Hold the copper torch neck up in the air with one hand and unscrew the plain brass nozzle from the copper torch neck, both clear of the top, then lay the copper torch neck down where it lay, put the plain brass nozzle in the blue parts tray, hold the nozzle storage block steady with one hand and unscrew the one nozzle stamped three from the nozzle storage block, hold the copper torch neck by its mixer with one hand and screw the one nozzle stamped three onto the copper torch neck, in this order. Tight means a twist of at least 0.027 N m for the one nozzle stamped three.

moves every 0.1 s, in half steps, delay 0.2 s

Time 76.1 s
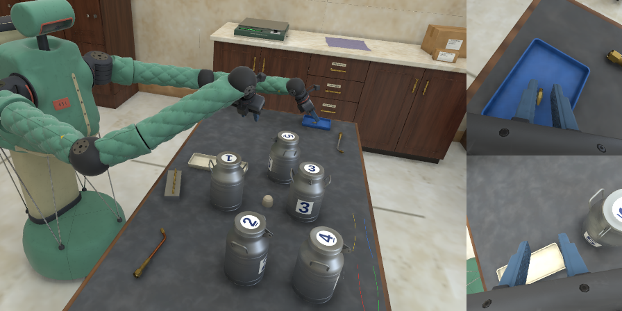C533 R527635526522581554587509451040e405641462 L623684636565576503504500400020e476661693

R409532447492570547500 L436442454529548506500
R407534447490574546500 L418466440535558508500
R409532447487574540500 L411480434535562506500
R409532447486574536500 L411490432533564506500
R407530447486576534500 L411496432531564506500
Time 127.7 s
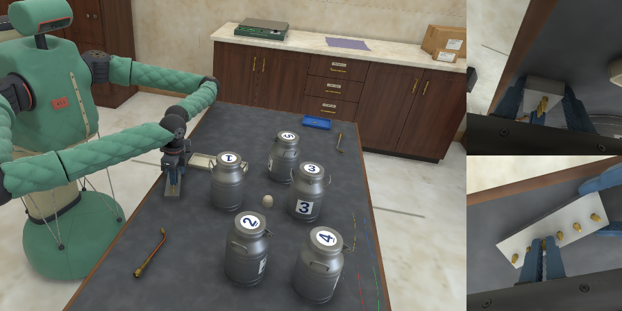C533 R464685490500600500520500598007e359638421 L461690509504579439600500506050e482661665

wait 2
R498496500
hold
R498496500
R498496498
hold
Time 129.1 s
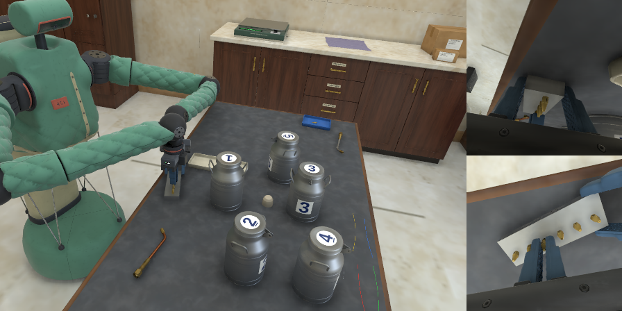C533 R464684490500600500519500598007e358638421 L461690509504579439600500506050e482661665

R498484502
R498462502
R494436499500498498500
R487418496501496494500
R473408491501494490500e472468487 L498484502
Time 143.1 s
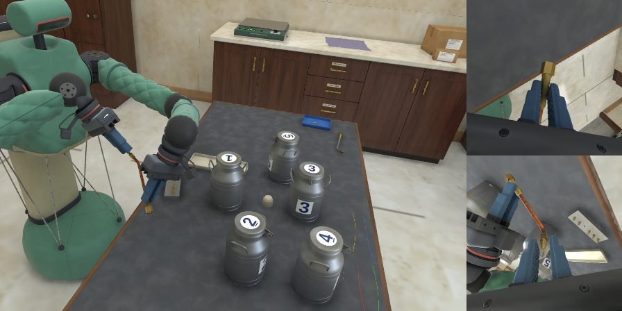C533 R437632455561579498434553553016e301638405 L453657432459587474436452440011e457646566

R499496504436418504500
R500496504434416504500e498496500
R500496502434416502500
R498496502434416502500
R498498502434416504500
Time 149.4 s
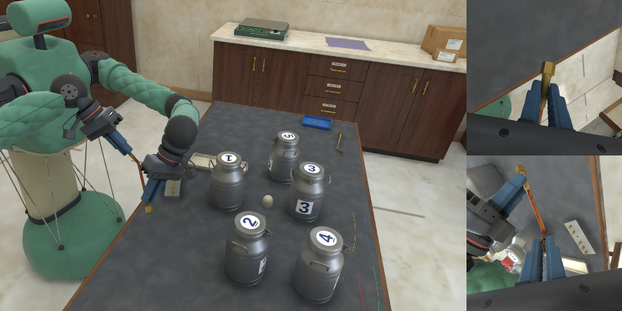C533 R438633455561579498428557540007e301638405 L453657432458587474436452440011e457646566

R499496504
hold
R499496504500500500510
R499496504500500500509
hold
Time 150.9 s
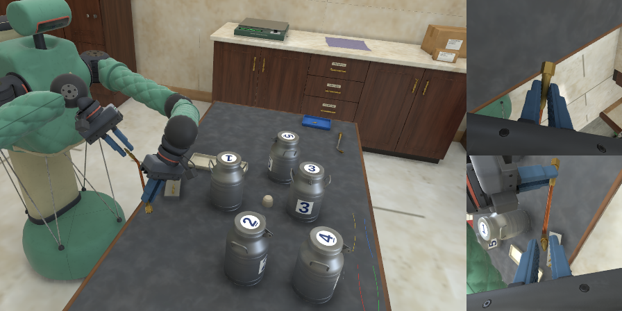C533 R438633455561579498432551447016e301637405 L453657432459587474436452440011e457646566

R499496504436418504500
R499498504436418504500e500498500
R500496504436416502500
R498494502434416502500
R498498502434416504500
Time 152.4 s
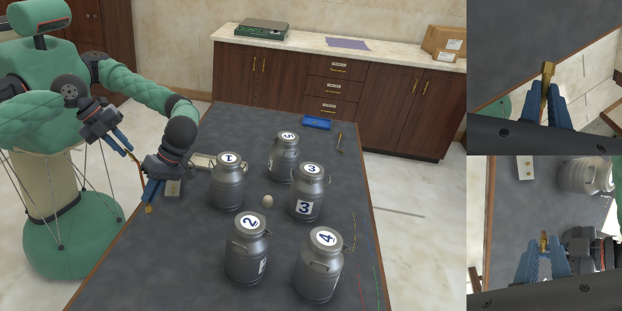C533 R438633455561579498572445542016e299632405 L453657432459587474436452440011e457646566

R499496504436416504500
R498496502434416504500
R500498504450436502500
R500498504476470501500
hold
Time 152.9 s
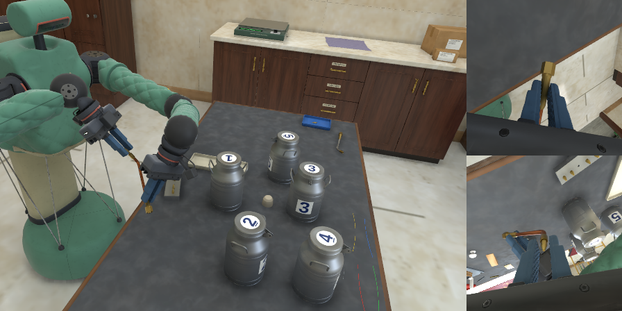C533 R438633455561579498519488597016e298631405 L453657432459587474436452440011e457646566

R498496502
hold
hold
R500496504500500500484
hold
hold
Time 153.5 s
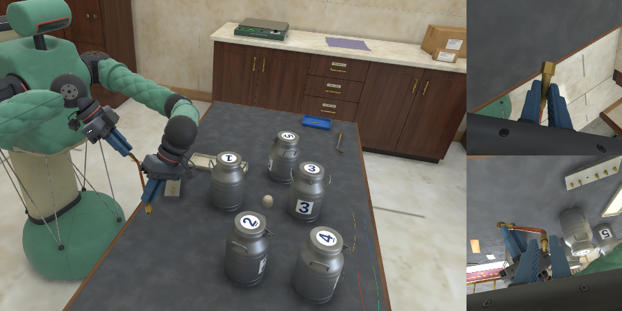C533 R438633455561579498506498600016e298631405 L453657432459587474436452440011e457646566

hold
R498496502504506500500
R498496502526536499500
R498496502552566498500e502506500
R499496504562580496500
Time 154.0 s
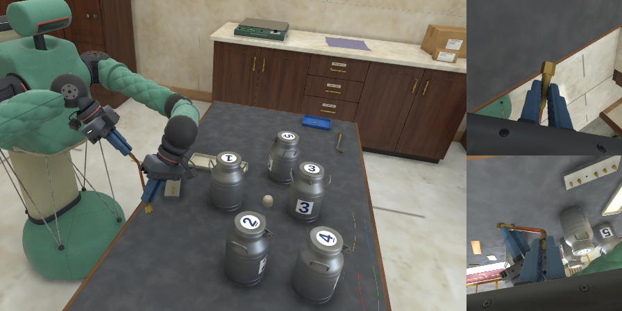C533 R438633455561579498512494599007e298631405 L453657432459587474437452440011e457646566

R499496504566584496500
R499498504564584496500
R499496504566586496500e504510500
R499496504564582496500
R499496504564582496500
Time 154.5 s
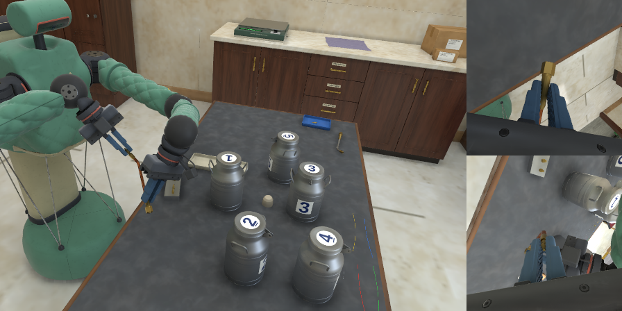C533 R438633455561579498571446546007e299633405 L453657432459587474436452440011e457646566

R499496504566584496500e502508500
R500496504566584498500
R498494502564582498500
R499496504564584496500
R499496504564584496500
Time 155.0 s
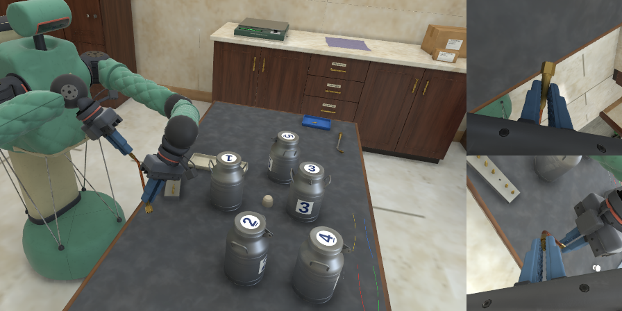C533 R438633455561579498568446449007e299634405 L453657432458587474436452440011e457646566

R499496504566584496500e502508500
R500496502564582496500
R498496502564582496500
R498496502566586498500
R498496502564584498500e504506500
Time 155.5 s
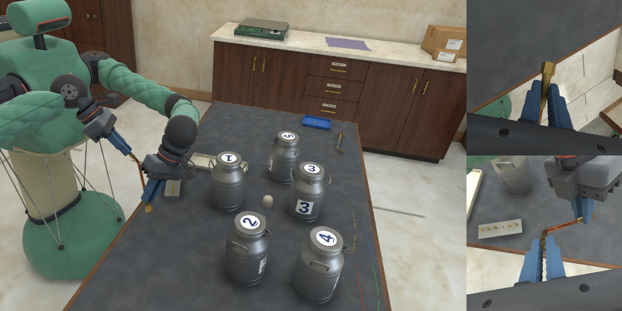C533 R438633455562579498493502400007e300636405 L453657432458587474436452440011e457646566

R500496504564584496500
R500496504566586496500 L499496504
R500498504566586496500
R500496502566584496500
R498496502566584496500e506510499
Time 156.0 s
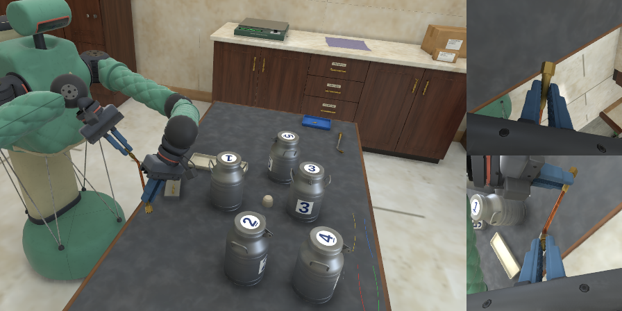C533 R438633455561579498434550443007e301636405 L453657432458587474437452440011e457646566

R498496502564584498500
R499496504564584498500
R500498504560578497500e504510500
R500498502536548498500
R498496502
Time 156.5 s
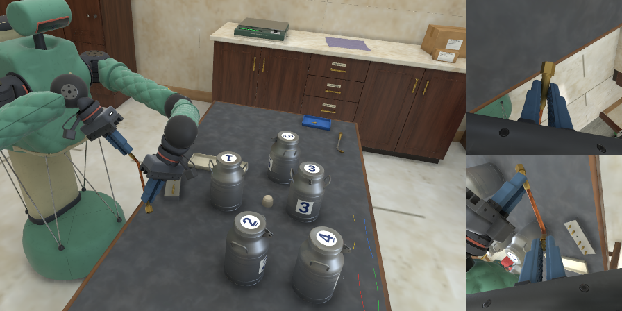C533 R438633455561579498431555547007e302638405 L453657432459587474436452440011e457646566

R498496502502502500500
hold
R500496504500500500510
R500496504500500500509
hold
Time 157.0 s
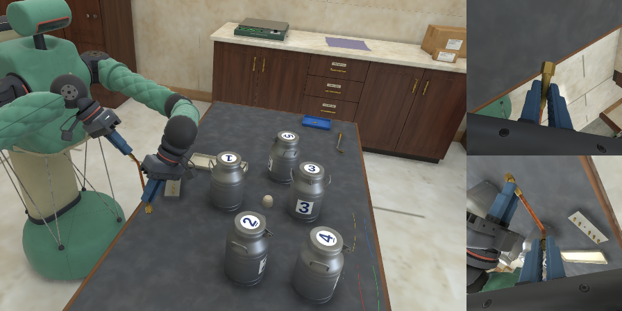C533 R438633455561579498435552555007e301638405 L453657432459587474437452439011e457646566

hold
R498496502494494501500
R498496502472466501500
R499496504448434502500
R499496504438420504500
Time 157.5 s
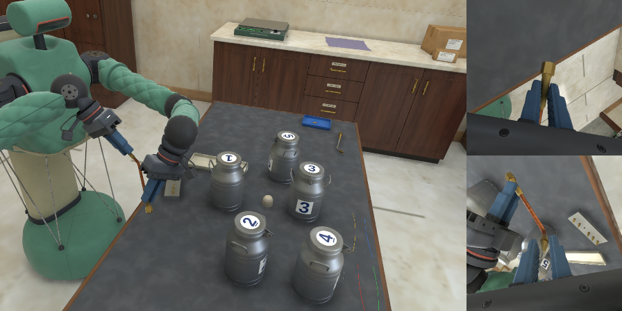C533 R438633455561579498432554549016e302638405 L453657432459587474436452440011e457646566

R499496504434416504500e498498500 Le488500487
R500498502434414502500
R500496502436416502500
R498496502434416502500
R499496504434416502500e498496500 Le488500485
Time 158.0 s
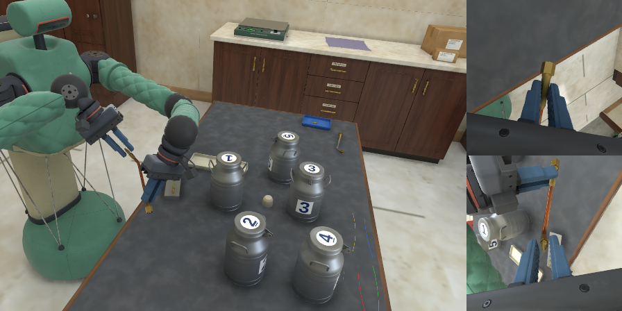C533 R438634455561579498428555457016e301637405 L453657432459587474436452440011e457646566

R499496504434416504500
R498496502434414504500
R500496502434416504500
R500496502436418502500
R499496504436416502500e496496500
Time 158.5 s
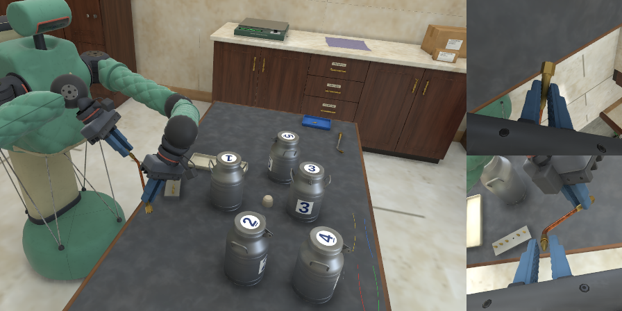C533 R438633455561579498490505401016e300636405 L453657432459587474436452440011e457646566

R499496504436416504500
R499496504434416504500
R499498504436418502500
R498496502434414502500
R498496502434414504500e500498500
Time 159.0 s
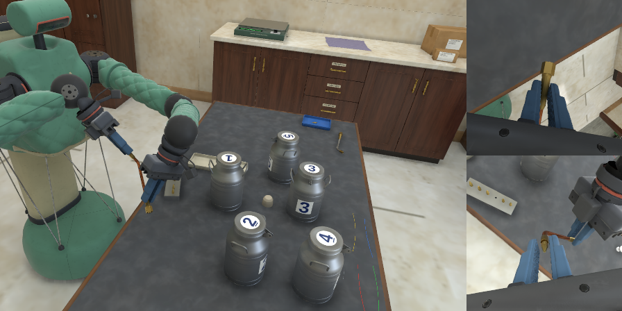C533 R438633455561579498560451437016e300634405 L453657432459587474436452440011e457646566

R500496504434416504500
R500496504434416502500
R499496504436418504500
R498496502436418504500e500500500
R500496502436416504500
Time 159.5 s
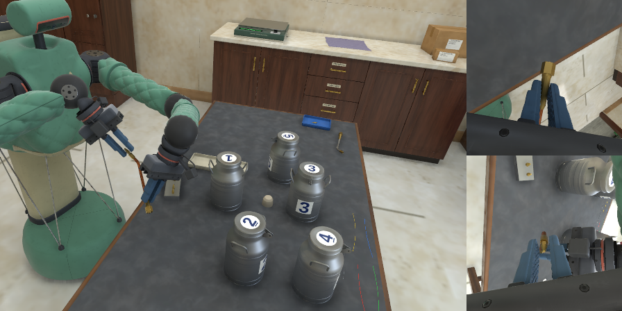C533 R438633455562579498575442533016e299633405 L453657432459587474436452440011e457646566

R498496502436418504500
R499496504434416502500e500500500
R499496504438420502500
R499496504462452503500
R500498502488484501500
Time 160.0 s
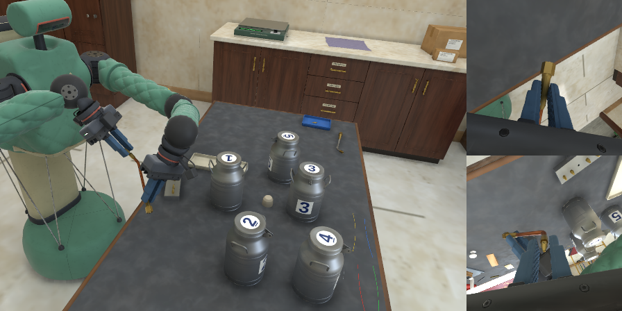C533 R438633455562579498519487597016e298632405 L453657432459587474436452440011e457646566

R500498502498498500500
hold
R499496504500500500484
hold
hold
hold
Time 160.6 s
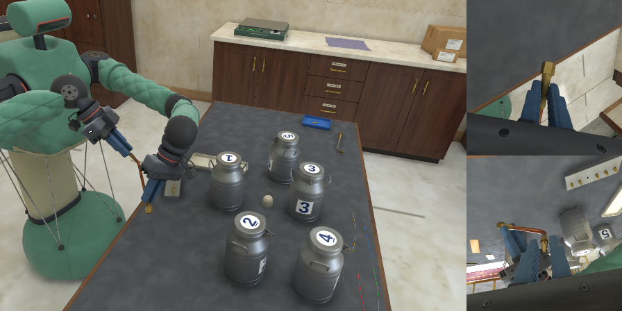C533 R438633455561579498505498600016e298631405 L453657432459587474436452440011e457646566

R499496504504506500500
R499496504526536499500
R498496502552568498500e502504500
R500496502562580496500
R499496504566584496500
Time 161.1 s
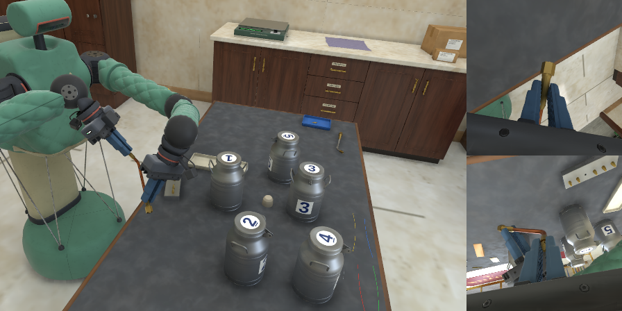C533 R438634455561579498524484596007e298632405 L453657432459587474436452440011e457646566

R499496504564584496500
R500496502564582498500
R500496502564582496500e502506500
R499496504564584496500
R499496504564584496500
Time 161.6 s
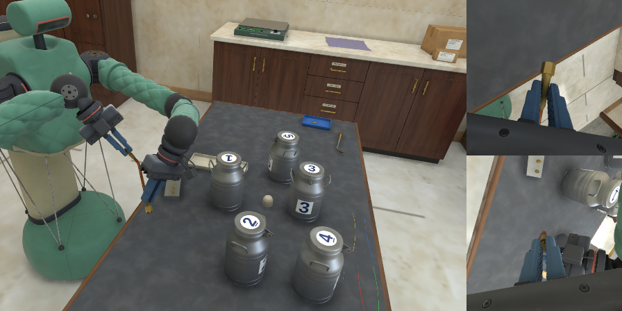C533 R438633455561579498574443536007e299633405 L453657432458587474436452440011e457646566

R499496504564584496500
R498496502564584496500
R498496502566584496500e502510500
R500496502564582496500
R499496504566584498500
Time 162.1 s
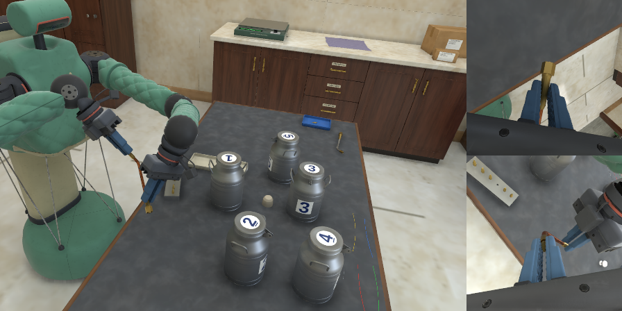C533 R438633455562579498563449441007e299634405 L453657432459587474436452440011e457646566

R499496504564584498500e506510499
R498496502564582496500
R498496502566586496500
R498496502564584498500e504506500
R500496504564584498500
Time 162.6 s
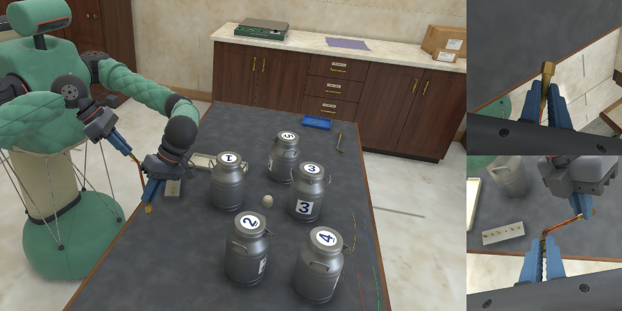C533 R438633455562579498493503400007e300636405 L453657432459587474437452440011e457646566

R499496504564584496500
R499498504564582496500
R499496504566584496500
R500496504564582496500e506510499
R500496504564584498500
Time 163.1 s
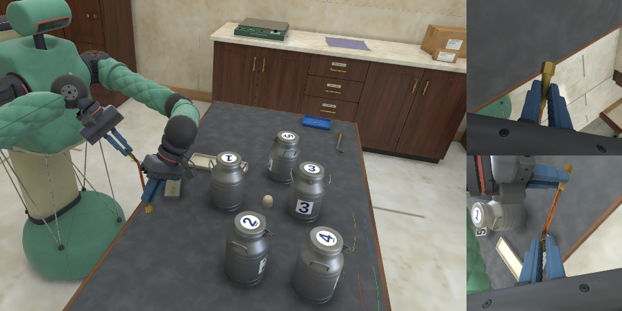C533 R438634455561579498430553453007e301637405 L453657432459587474436452440011e457646566

R499496504564582498500
R499496504562580496500
R498496502536548498500
hold
R499496504502502500500
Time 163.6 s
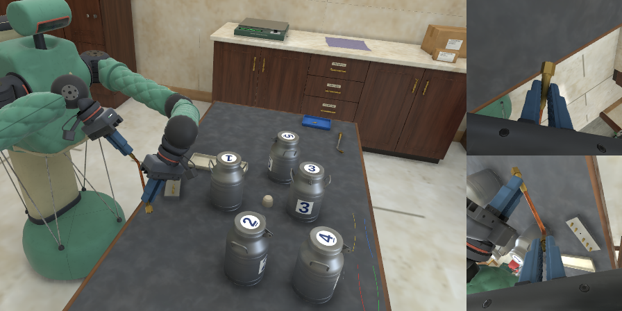C533 R438634455561579498433553552007e302639405 L453657432458587474436452440011e457646566

hold
hold
R499496504500500500510
R499496504500500500509
hold
hold
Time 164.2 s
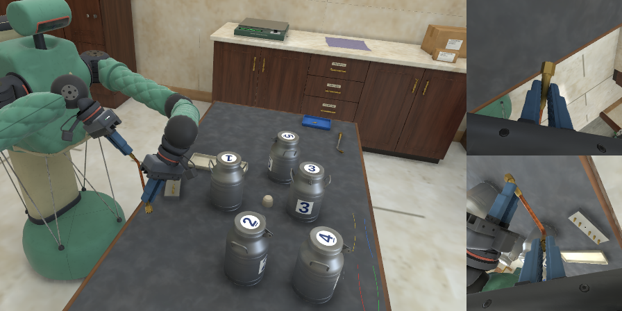C533 R438634455561579498435552555011e302639405 L453657432459587474436452440011e457646566

R500496502494494501500
R500496502472464501500e498496498
R500496502448434502500
R498496502438420504500
R499498504434416504500
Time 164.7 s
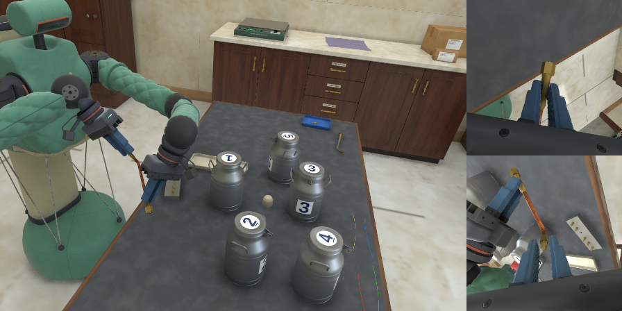C533 R438633455561579497424560525016e301638405 L453657432459587474436452440011e457646566

R499496504434414502500
R498496502436416502500e496498500 Le488500483
R498496502434414504500
R499494504436418504500
R500496504434416502500
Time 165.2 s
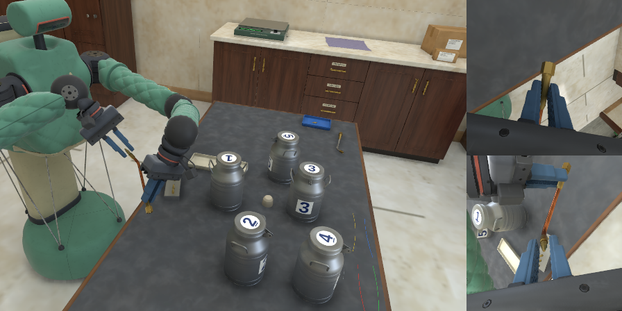C533 R438633455561579498442543431016e301636405 L453657432459587474436452440011e457646566

R500498502434414502500e498500500
R498498502436418504500
R498496502434418502500
R499496504434414502500
R499494504436416504500e498496500
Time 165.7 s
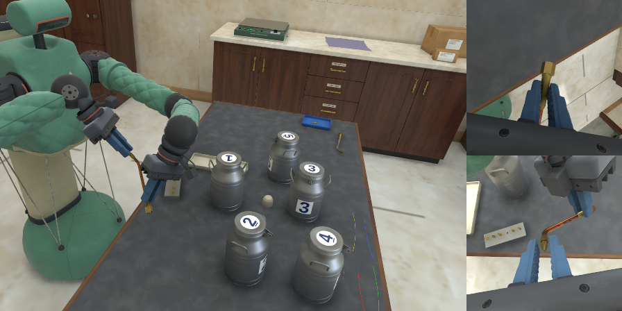C533 R438634455561579498506493400016e300635405 L453657432459587474436452440011e457646566

R500496502436418504500
R500496502434416504500
R499496504434414504500
R499496504436418502500
R498496502436418502500e498498500
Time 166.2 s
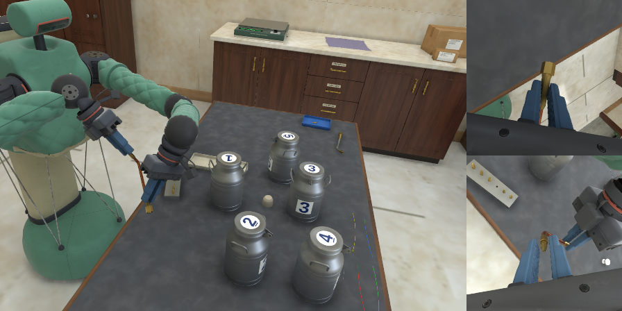C533 R438633455561579498570444455016e300634405 L453657432459587474436452440011e457646566

R498498502434416504500
R499496504434414504500
R500498504436418504500
R500496502436418504500e500496500
R499496504434416504500
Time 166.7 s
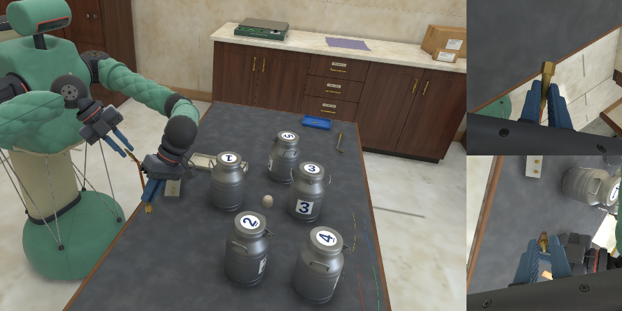C533 R438634455561579498569448551016e299633405 L453657432459587474436452440011e457646566

R499494504434416504500
R499496504440420503500
R498498502464452502500
R498498502486484500500
R500496504
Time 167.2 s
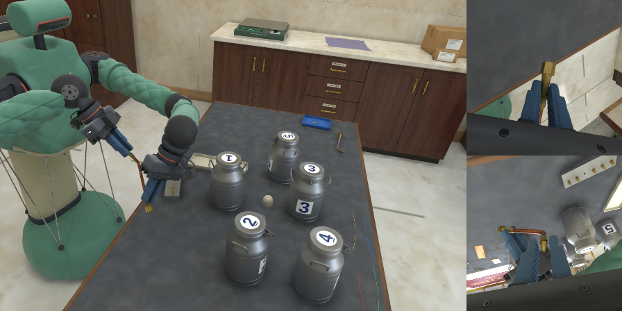C533 R438634455561579498507497600016e298631405 L453657432459587474436452440011e457646566

hold
hold
hold
R498496502500500500484
hold
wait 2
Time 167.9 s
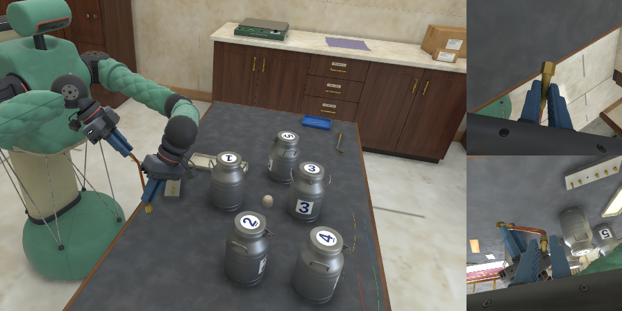C533 R438634455561579498506498600016e298631405 L453657432459587474436452440011e457646566

R499496504514520500500
R499496504542552499500
R500496504560574497500e502506500
R500496502564584496500
R499496504564584496500
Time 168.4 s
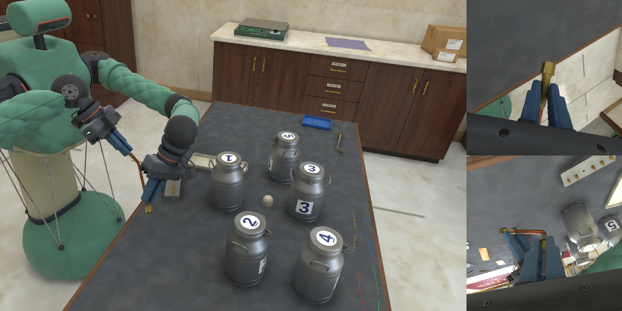C533 R438633455561579498524484596007e299632405 L453657432459587474436452440011e457646566

R499498504566584496500
R499498504566584496500
R500496502566584496500e502508500
R500496504566586496500
R499496504564582496500
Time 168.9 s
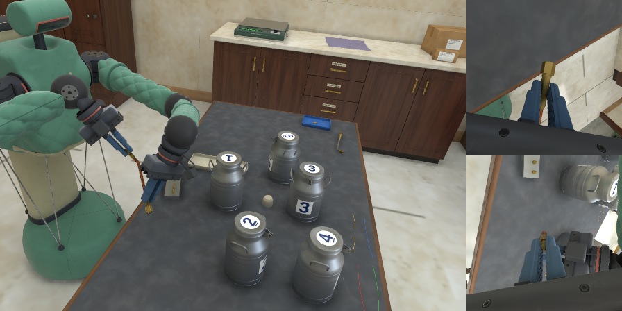C533 R438634455561579498576441528007e299633405 L453657432459587474436452440011e457646566

R499496504566584496500
R498496502564582498500
R500496502566584498500e504506500
R500496502564584496500
R499496504564584496500
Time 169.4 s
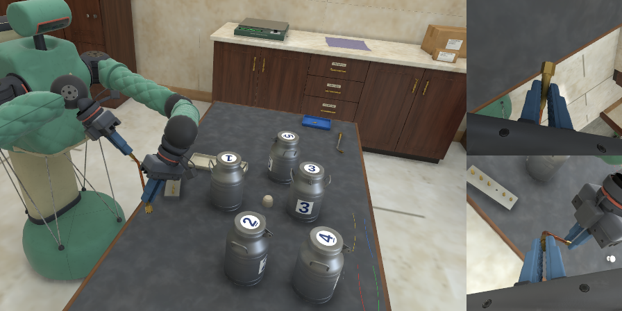C533 R438634455561579498558453433007e300635405 L453657432459587474436452440011e457646566

R499498504564584496500
R500498502564582496500
R500496502564584498500e506510499
R498496502564584498500
R499496504566586496500
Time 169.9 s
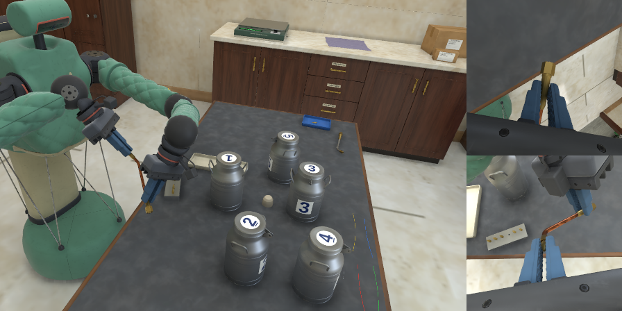C533 R438634455562579498486509401007e300636405 L453657432459587474436452440011e457646566

R499496504564584496500e502508500
R500496504564584498500
R500496502564584498500
R500498502566586496500
R498496502566586496500
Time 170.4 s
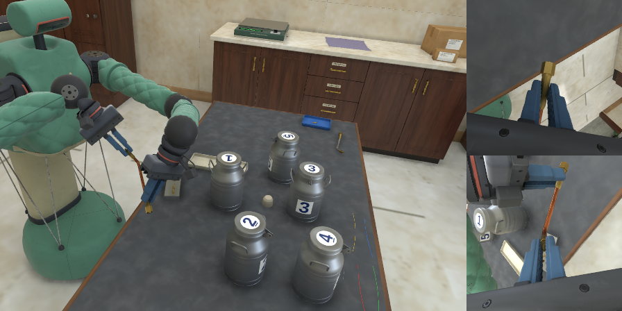C533 R438634455561579498424558470007e301637405 L453657432458587474436452440011e457646566

R499496504564582496500e504506500
R499496504550566498500
R499496504524532499500
hold
hold
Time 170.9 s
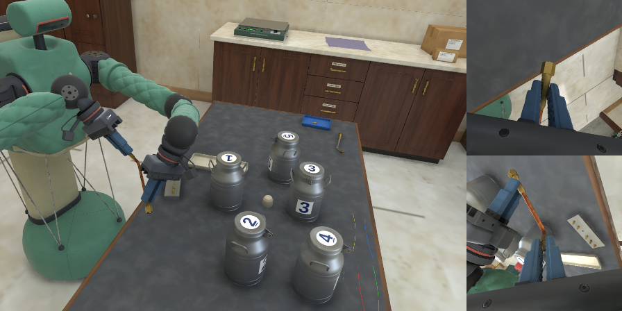C533 R438634455561579498433554551007e301638405 L453657432458587474436452440011e457646566

hold
R498496502500500500510
R500496504500500500509
hold
hold
R498496502
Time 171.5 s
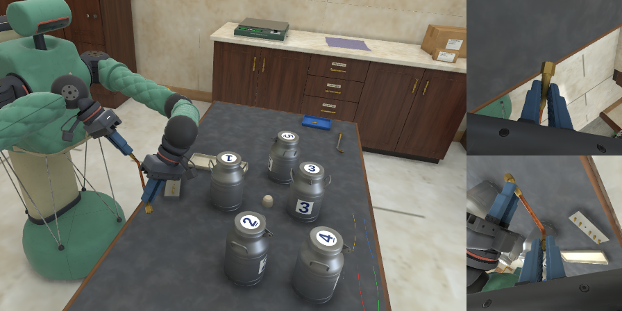C533 R438634455561579498435552555016e302638405 L453657432458587474436452440011e457646566

hold
R498496502484480502500
R499498504458446503500
R500498504442424503500
R500496502436418502500
R498496502436418502500e498498498
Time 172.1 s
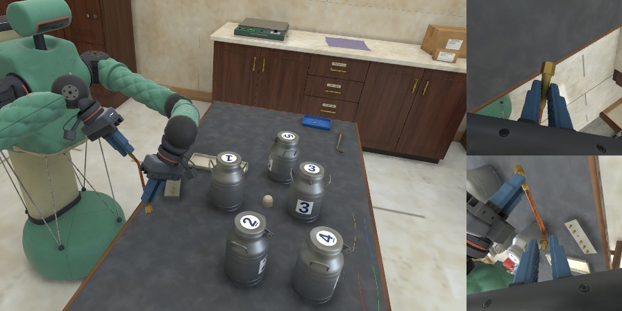C533 R438634455561579498422561515016e302638405 L453657432459587474436452440011e457646566

R499496504436418504500
R499496504436416504500
R499496504436418502500
R498494502434416502500e496498500
R498496502434416504500
